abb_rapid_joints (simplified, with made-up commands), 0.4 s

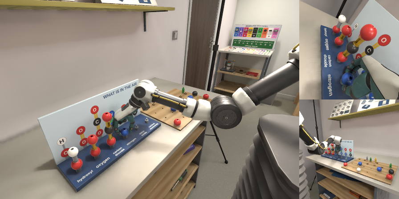R joints 40 -7 65 11 -72 -27, 639 -114 59, 0 0 -100, 87 50 1, 29, tips 15 25 124, 24 69 125, 6 69 125, -10 43 56, -22 42 51. Torso joints 402. Base. Camera 338 391 520, 29 -84 -46, -95 -32 -2
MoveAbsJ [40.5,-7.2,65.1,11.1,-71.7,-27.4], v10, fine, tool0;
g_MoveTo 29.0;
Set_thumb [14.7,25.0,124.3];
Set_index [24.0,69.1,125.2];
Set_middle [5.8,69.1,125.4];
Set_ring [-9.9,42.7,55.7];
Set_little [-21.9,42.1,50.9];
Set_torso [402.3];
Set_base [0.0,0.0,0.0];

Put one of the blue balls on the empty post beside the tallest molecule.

MoveAbsJ [40.4,-7.2,64.5,11.1,-71.1,-27.5], v10, fine, tool0;
g_MoveTo 15.5;
Set_thumb [14.7,24.1,124.3];
Set_index [24.0,67.9,125.1];
Set_middle [5.8,68.0,125.3];
Set_ring [-10.0,43.0,55.4];
Set_little [-21.2,41.3,51.6];
Set_base [0.1,0.2,0.0];
